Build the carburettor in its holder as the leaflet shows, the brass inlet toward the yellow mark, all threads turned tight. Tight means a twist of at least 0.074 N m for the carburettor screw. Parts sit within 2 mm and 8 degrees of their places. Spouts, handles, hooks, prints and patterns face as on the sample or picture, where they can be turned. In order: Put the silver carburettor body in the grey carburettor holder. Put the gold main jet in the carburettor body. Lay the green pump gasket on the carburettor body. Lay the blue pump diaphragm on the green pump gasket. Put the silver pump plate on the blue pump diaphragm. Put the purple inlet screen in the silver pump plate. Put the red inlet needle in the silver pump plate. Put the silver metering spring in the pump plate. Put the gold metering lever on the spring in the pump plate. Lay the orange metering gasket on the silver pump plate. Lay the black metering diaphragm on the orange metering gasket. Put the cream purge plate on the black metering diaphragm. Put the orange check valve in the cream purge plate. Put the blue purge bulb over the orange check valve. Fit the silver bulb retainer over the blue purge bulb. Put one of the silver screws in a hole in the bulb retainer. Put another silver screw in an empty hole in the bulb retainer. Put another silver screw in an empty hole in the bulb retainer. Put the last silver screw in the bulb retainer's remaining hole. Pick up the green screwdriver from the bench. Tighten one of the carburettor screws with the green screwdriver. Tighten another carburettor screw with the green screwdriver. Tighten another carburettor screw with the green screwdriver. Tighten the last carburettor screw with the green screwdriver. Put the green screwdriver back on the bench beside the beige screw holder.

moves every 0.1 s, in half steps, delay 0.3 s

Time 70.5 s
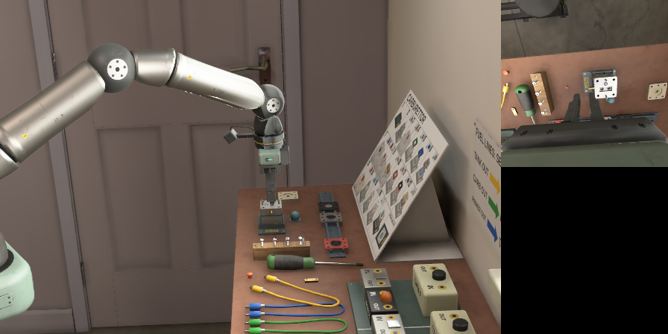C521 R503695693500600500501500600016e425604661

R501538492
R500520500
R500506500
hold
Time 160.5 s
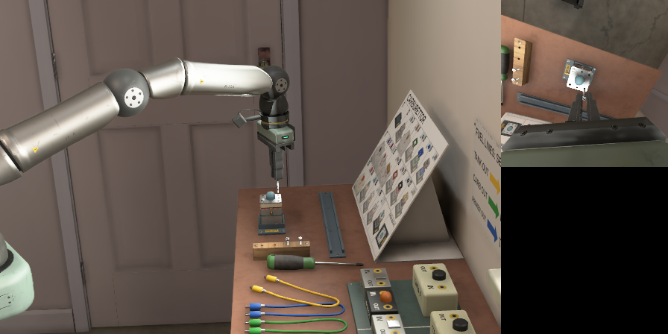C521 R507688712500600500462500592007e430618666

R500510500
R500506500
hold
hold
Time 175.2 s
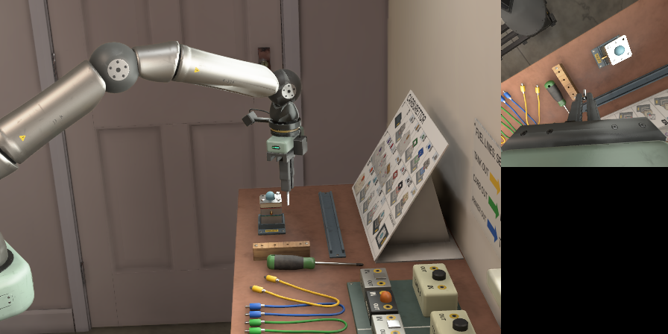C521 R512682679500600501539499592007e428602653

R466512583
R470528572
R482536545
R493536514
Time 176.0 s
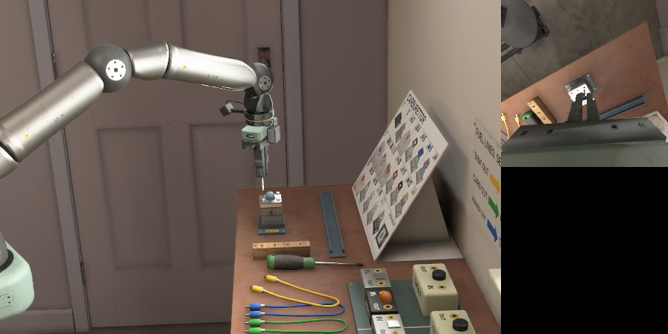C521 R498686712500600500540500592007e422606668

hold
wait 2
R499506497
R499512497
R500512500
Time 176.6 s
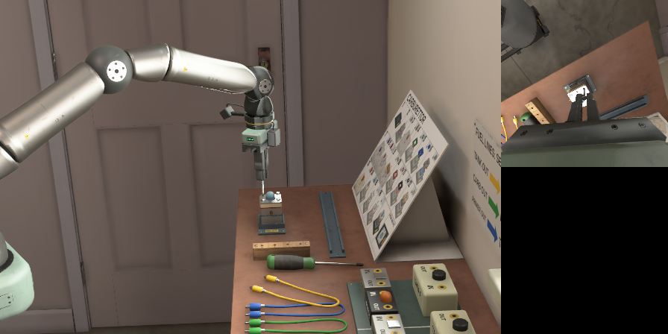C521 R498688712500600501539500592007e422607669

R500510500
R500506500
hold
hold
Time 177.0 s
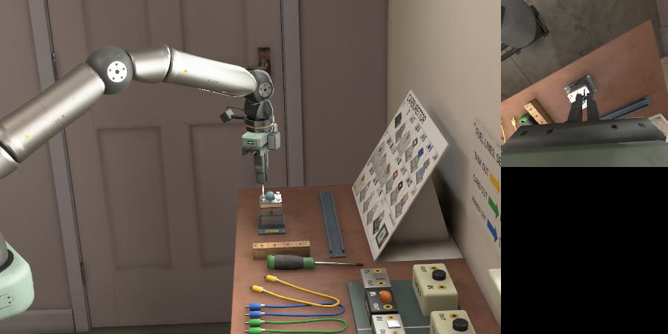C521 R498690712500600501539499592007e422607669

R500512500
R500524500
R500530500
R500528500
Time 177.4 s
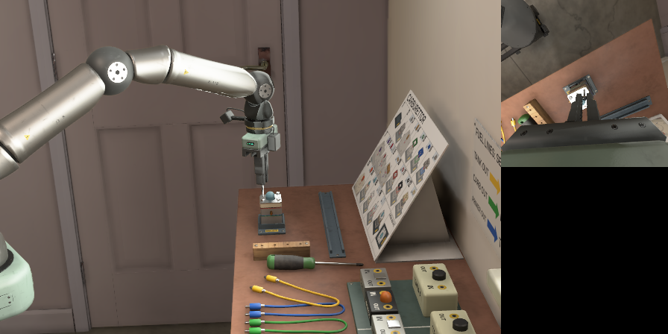C521 R498691712500600501539499592007e422607669

R500522500
R499514502
R500508500
hold
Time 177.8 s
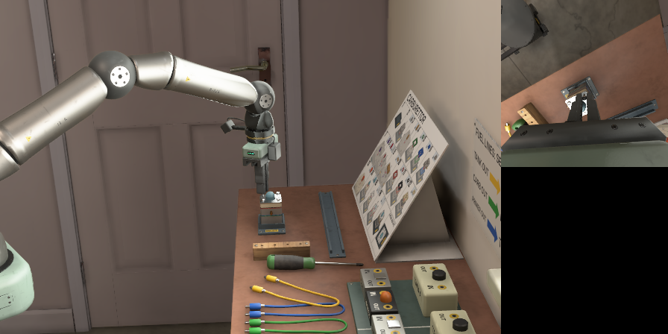C521 R498697712500600500539500592007e423610669

hold
R500502500
R500496500
hold
R500500500
R499508502
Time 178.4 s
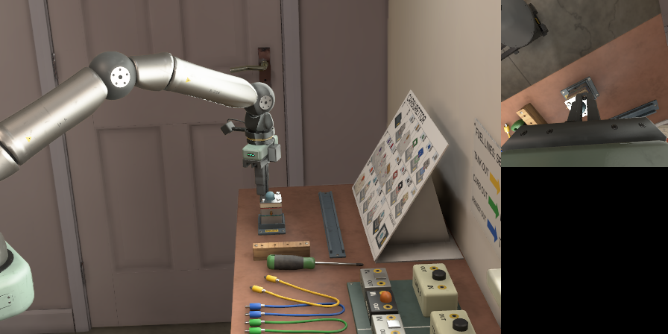C521 R498697712500600500539500592007e423610669

R499510502
hold
hold
R502502501
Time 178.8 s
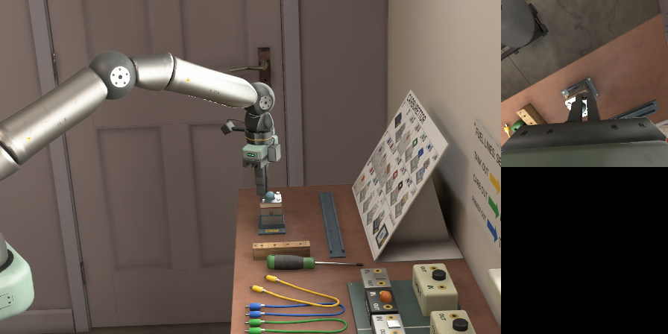C521 R498697712500600500540499592007e423610669

R502496501
hold
R500502500
R500508500
R500508500
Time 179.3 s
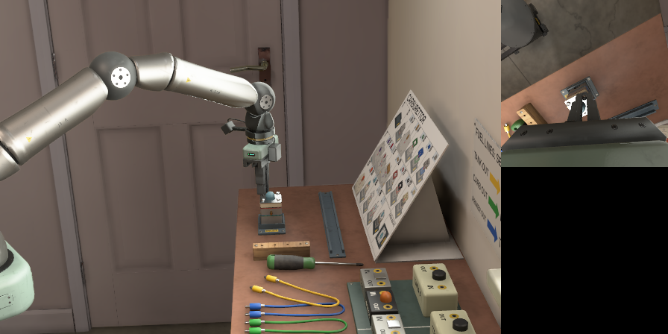C521 R498697712500600500539500592007e423610670

R500504500
hold
hold
R500502500500500500507
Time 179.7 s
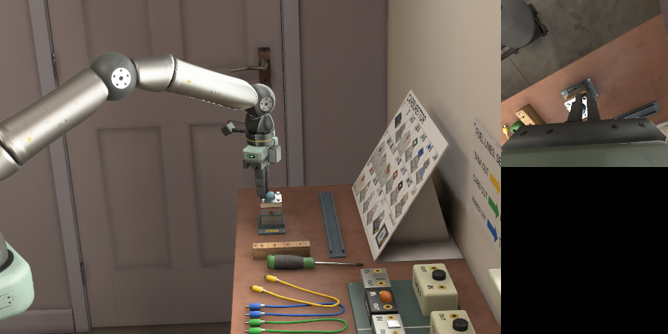C521 R498698712500600501539500592007e424611670

hold
hold
hold
hold
hold
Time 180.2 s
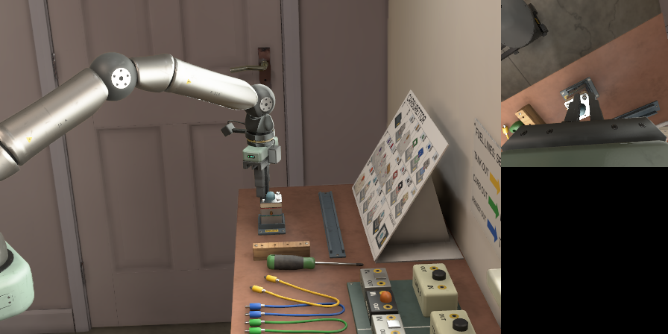C521 R498699712500600501539500592014e424611670

R501480498
R503462491499500497500
R507462464497496486500
R510474436494490476531
R514496420493486472500
R516518414494486470500
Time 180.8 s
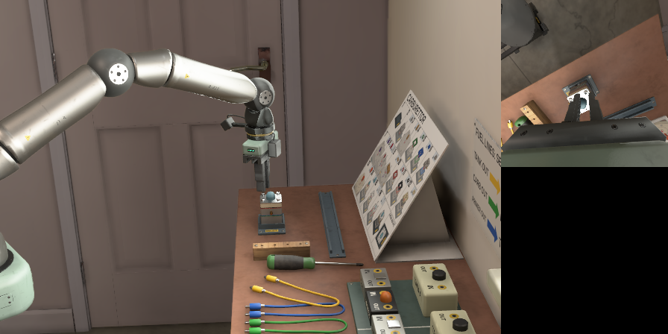C521 R499693710502600500539499592014e423608669

R517526412492486469500
R516524414493486468500
R516524414493486468500
R516522414492488469500
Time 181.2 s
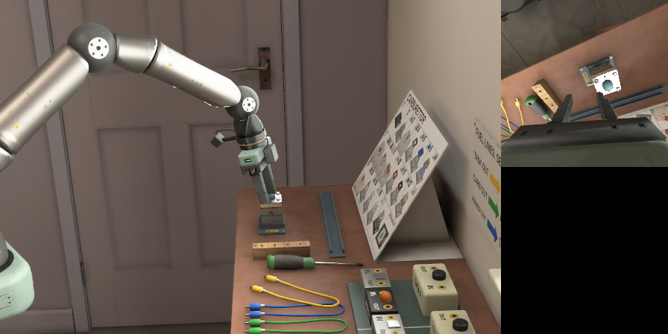C521 R502694692524597496529496596045e416594664

R515522416492488469500
R515522416493486468500
R515522416493486468500
R513522422494488470500
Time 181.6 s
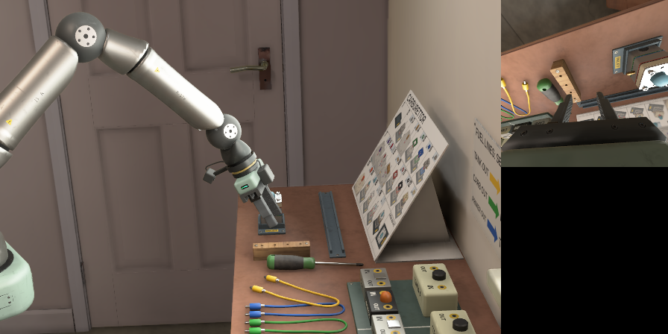C521 R505699673547588495518496598045e411588662

R511516440495490477500
R509510458495492483500
R505504480
R501502496
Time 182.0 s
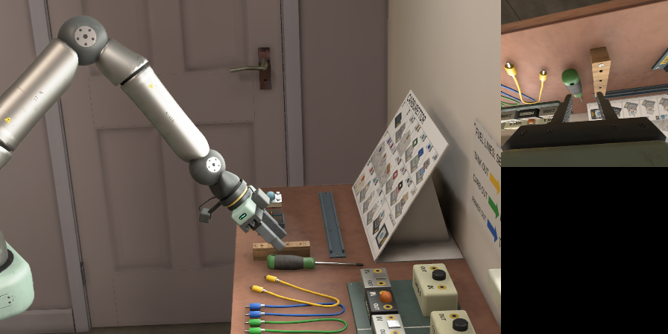C521 R508704655566575496507499600045e412590665

hold
R500500500
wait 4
R500512500
R500526500
R500536500
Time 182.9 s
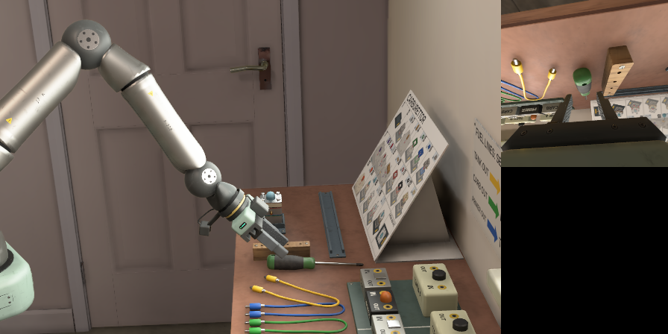C521 R509705652570571497505500600045e413593667

R500536500
R500528500
R500520500
hold
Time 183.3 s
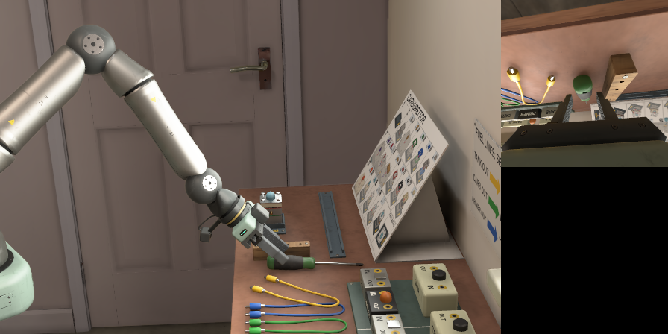C521 R509710652570571497505500600045e415596668

hold
hold
R500500500
R500500500500500500497
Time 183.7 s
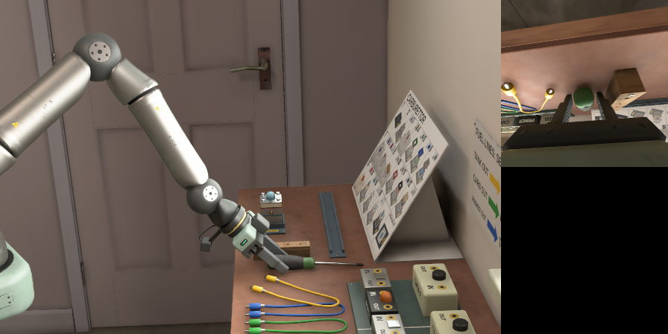C521 R509715651570571497505500600045e417600670

hold
R500500500500500500497
hold
R500500500500500500497
hold
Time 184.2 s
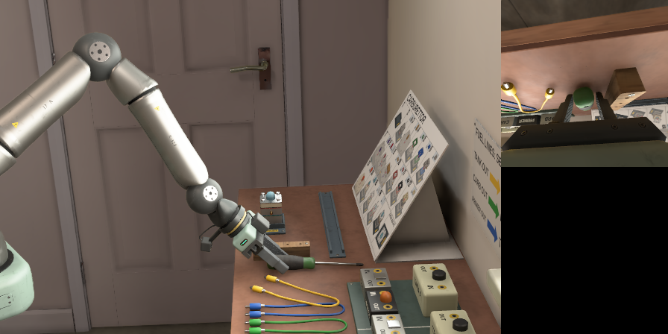C521 R509715651570571497505500600042e417600670

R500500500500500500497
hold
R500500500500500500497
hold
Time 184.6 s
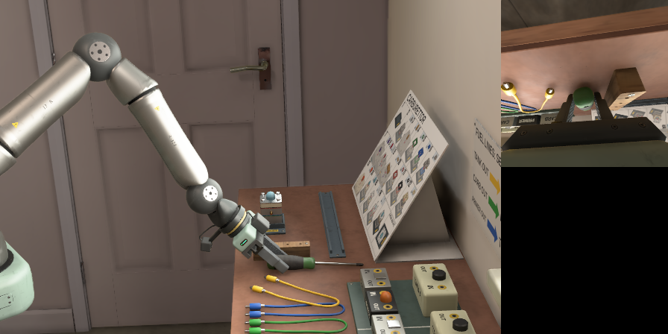C521 R509715651570571497505500600037e417600670

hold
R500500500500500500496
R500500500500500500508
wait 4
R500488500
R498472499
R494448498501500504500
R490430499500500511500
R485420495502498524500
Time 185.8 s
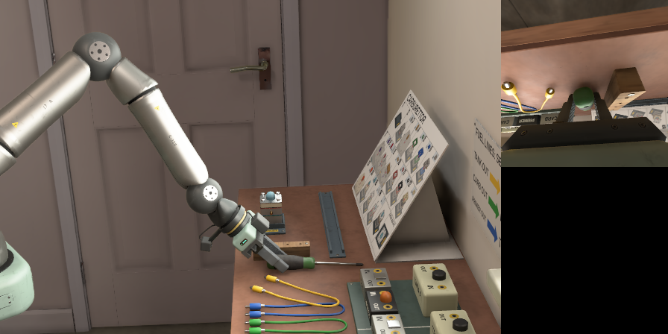C521 R509714651570571497505500600034e416599669

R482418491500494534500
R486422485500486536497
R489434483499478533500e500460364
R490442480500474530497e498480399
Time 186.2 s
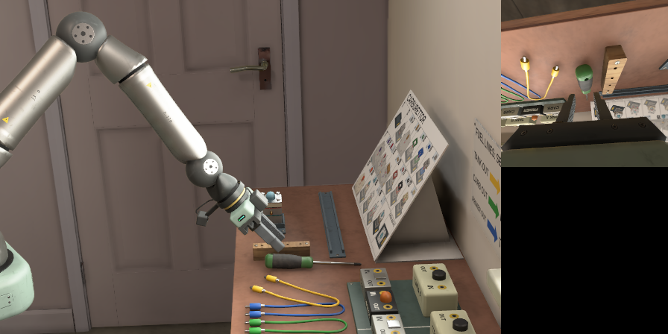C521 R507700651563578498504500600031e412585657

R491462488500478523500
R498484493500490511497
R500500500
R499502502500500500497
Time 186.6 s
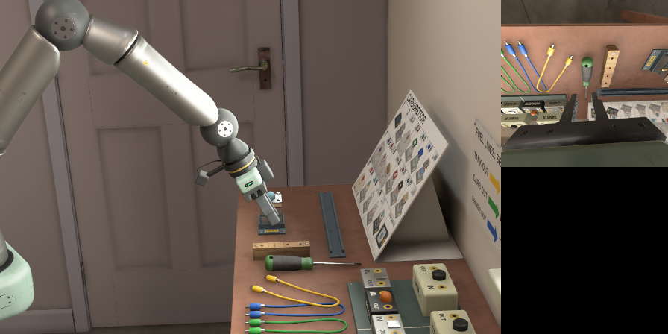C521 R504684647542591504490500599025e411574629

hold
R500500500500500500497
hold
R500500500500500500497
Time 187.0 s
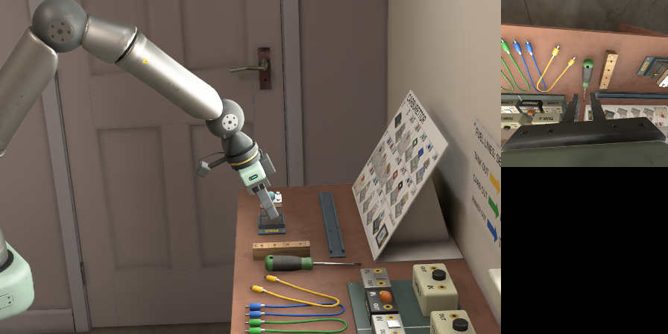C521 R503682647537593506485500599019e411574625

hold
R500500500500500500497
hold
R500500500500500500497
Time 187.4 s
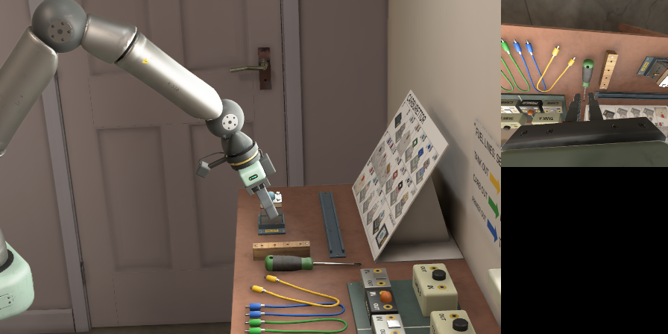C521 R503682647537593506485500599013e411574625

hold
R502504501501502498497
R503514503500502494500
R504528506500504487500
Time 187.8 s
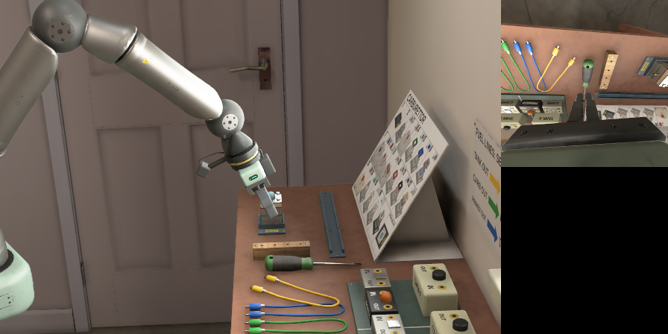C521 R503682647537593506485500599005e411574625

R506542506501508479500
R510550508503510474540
R511556510501512473540
R511554510501512473540
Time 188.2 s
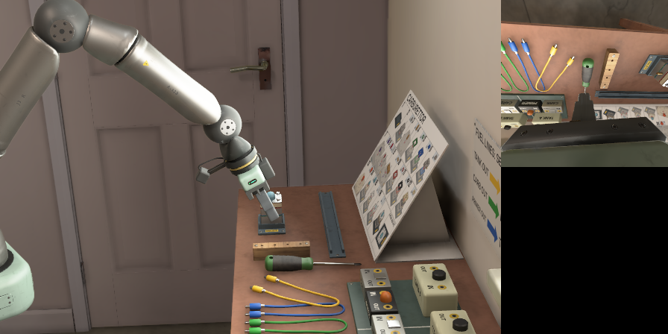C521 R504685647540591505487500599000e411575628

R509550510501510473514
R509544505501510475500
R507532505500506481500
R503518503501504490500
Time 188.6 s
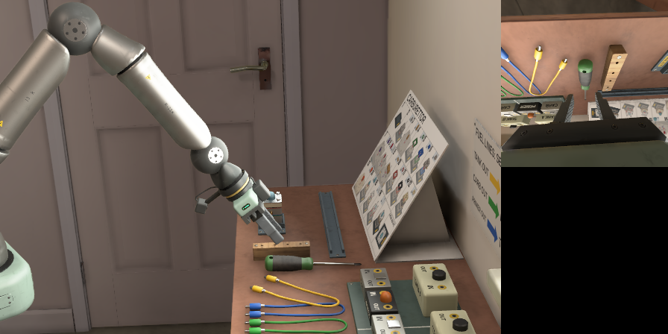C521 R506698650559580502496500600040e413581645

R501506498499502496500
hold
R500502500500500500500
hold
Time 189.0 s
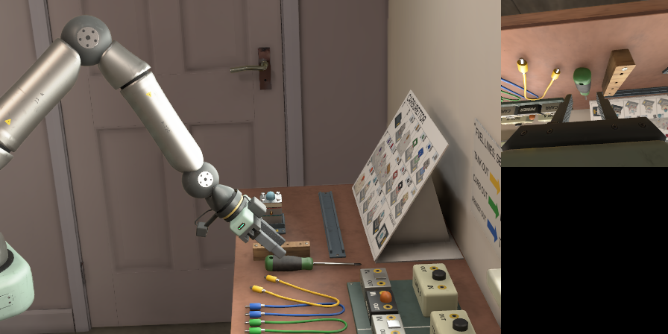C521 R508705650570571500501499600045e414589660

R500500500
hold
hold
hold
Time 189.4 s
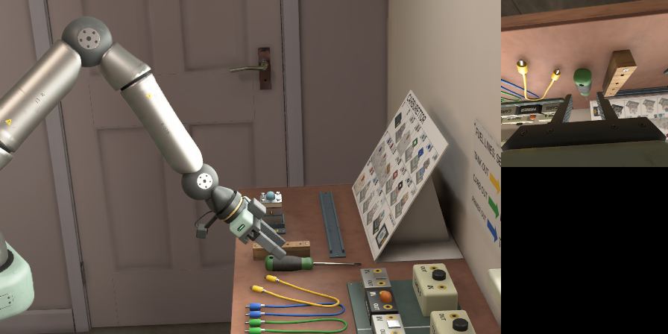C521 R508705650571571499501500600045e414590661

hold
R500512500
R500526500
R500534500
R500536500
R500528500
R500520500
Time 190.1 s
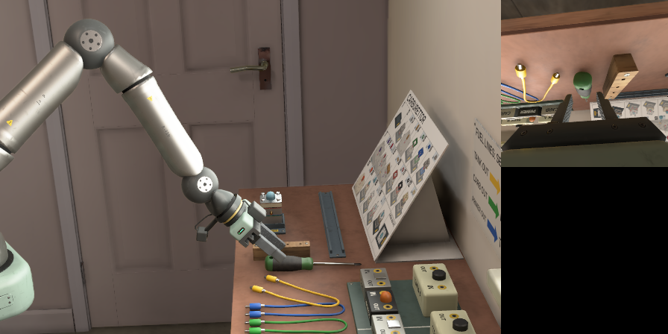C521 R508707650571571499501500600045e416592662

hold
hold
R500500500
hold
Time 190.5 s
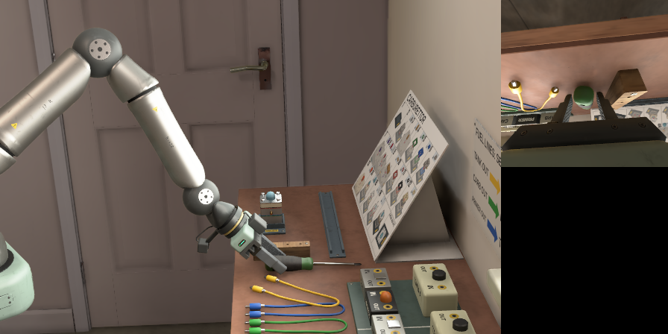C521 R508714650571571499501500600045e419597663

R500500500500500500497
hold
R500500500500500500497
hold
R500500500500500500497
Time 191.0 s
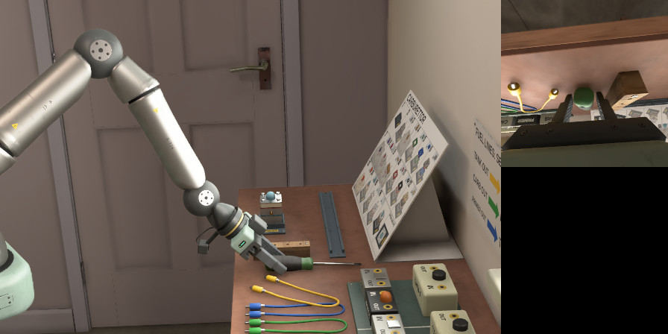C521 R508714650571571499501500600042e419597663

hold
R500500500500500500497
hold
R500500500500500500497
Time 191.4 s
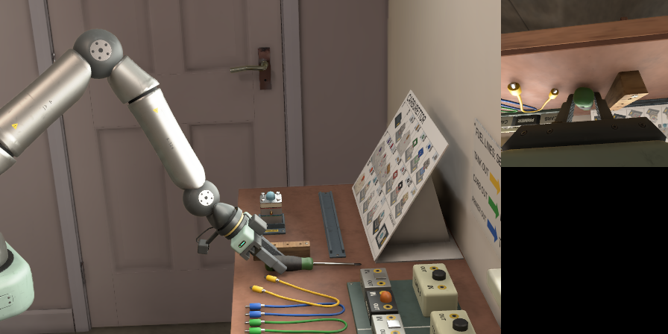C521 R508714650571571499501500600036e419597663

hold
hold
R500500500500500500497
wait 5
R500488500
R498472499
R494450498500500506500
R492430499500500513500
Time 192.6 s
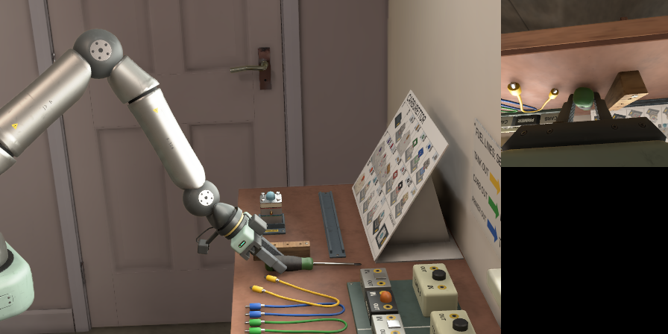C521 R508714650571571499501500600033e419597663

R487416495500498523500
R484410492501494532500
R487416483499486533500
R490430480497476533500e492466385
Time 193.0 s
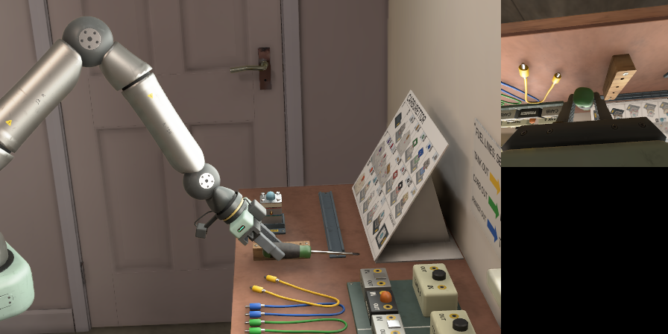C521 R507707650568574499501500600033e414588657

R492438480497470533500e497484414
R491440478494458534500e505498427
R494440468491446537500e518510438
R501450467487438536500
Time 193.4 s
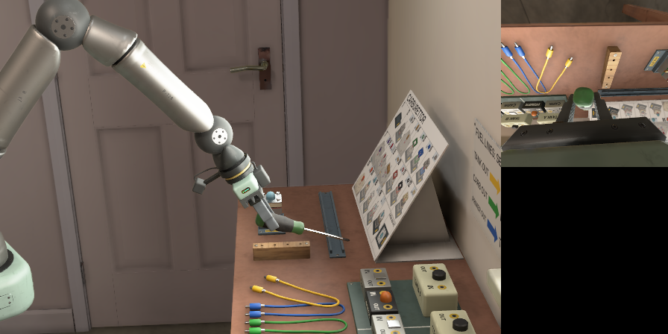C521 R503687647545589504491501600033e410575631

R505462468484432533500
R507478469483424524500
R511494470484418515500
R513514475489414507500
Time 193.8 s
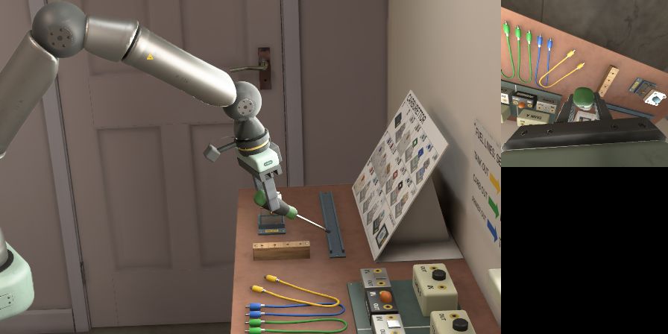C521 R502674641516598508453500588033e413576618

R516530478497414501500
R515540482501428498500
R512544490501444498500
R507536498501466498500
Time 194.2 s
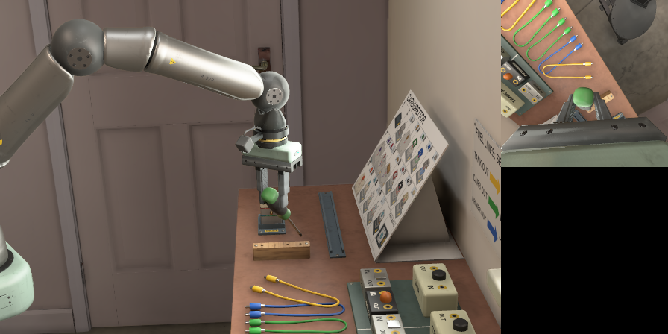C521 R504672634499600500410499544033e421584614

R502522501501488498500
R500508500
R500502500500500500500
hold
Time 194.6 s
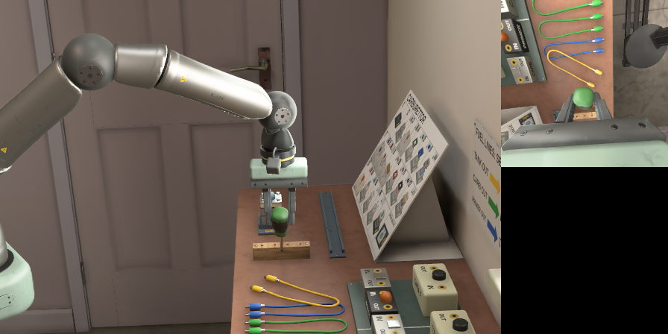C521 R507681632499600500400499502033e426589610

hold
R500494511
R500486523
R499478538
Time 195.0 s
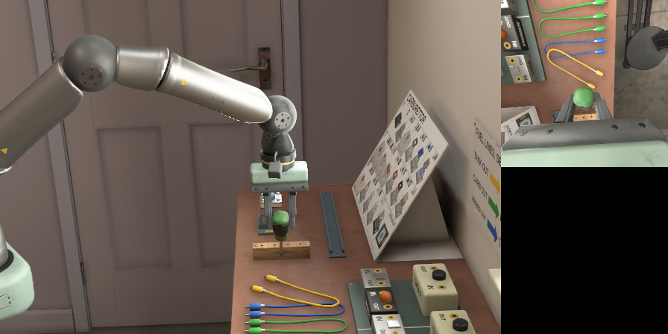C521 R507683631500600500400500501033e426589610

R501472551
R502470566
R500472566
R502478566
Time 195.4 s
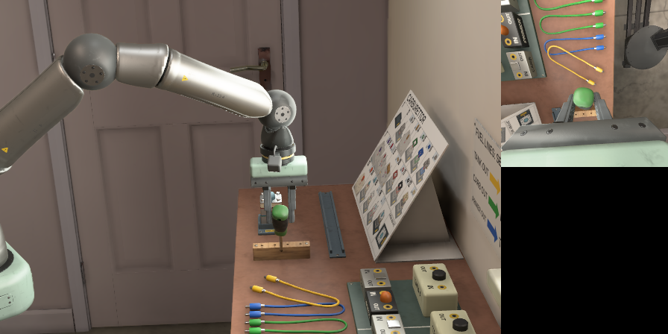C521 R507680635500600498400500501034e426589613

R501484568502500501497
R499494561
R500498549500500500497
R501500532
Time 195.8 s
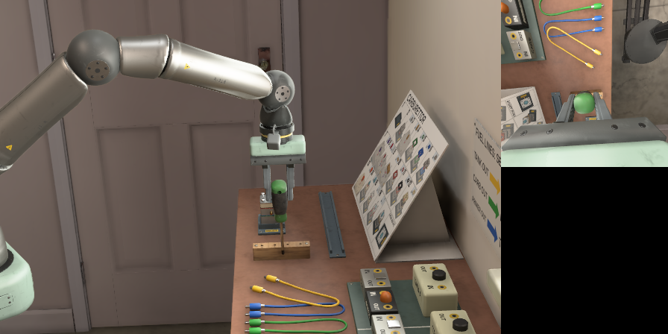C521 R507674650500600500400500501033e426589620

R500500519503500499497
R499500508
hold
hold
